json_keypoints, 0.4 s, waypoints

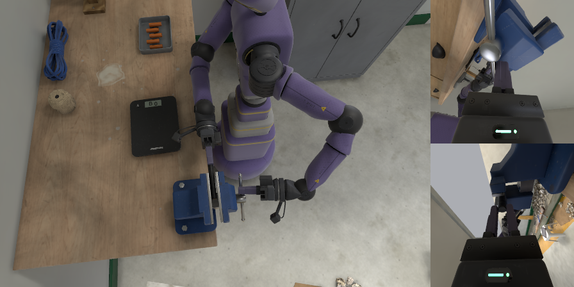R 224 360 987, 0 100 0, 0 0 -100, 15. L 137 451 959, 98 -13 -16, 20 51 83, 0. Camera 229 596 1761, -3 -35 -93, -99 11 -1
{"right": {"points": [223.8, 239.9, 987.0, 223.5, 360.0, 1004.2, 223.5, 359.9, 969.1]}, "left": {"points": [19.9, 467.3, 978.1, 139.4, 456.6, 967.7, 135.3, 446.3, 951.0]}}

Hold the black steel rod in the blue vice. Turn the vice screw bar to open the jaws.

{"right": {"points": [223.2, 235.2, 987.8, 223.1, 355.2, 998.6, 223.1, 355.2, 977.6]}, "left": {"points": [16.5, 458.8, 909.8, 136.0, 446.5, 900.3, 131.8, 436.1, 883.3]}}
